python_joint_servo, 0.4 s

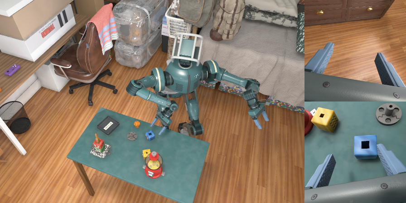R joints -49 140 45 133 78 -94 -34, 386 -295 98, 31 -61 -72, -88 -47 1, 78. L joints 94 46 -62 90 47 -103 -119, 600 346 278, 60 38 -70, 54 -84 1, 78. Torso joints 223. Base. Camera 1359 -539 1553, -64 14 -76, 21 98 0
right.servo_j([-0.852, 2.449, 0.785, 2.329, 1.359, -1.649, -0.599])
right.gripper.move(0.078)
left.servo_j([1.635, 0.794, -1.090, 1.566, 0.819, -1.795, -2.078])
left.gripper.move(0.078)
torso.move(0.223)
base.move(0.000, 0.000, 0.000)

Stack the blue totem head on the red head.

right.servo_j([-0.878, 2.415, 0.759, 2.315, 1.422, -1.665, -0.484])
left.servo_j([1.637, 0.794, -1.089, 1.565, 0.819, -1.797, -2.079])
